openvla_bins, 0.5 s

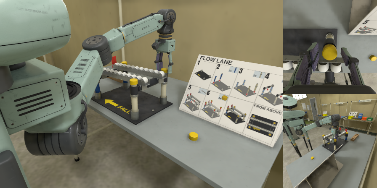R 117 -126 947, 2 91 42, 70 28 -66, 56. Base. Camera 485, -2 -91 -42

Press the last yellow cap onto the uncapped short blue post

142 109 106 128 128 128 131 128 128 128
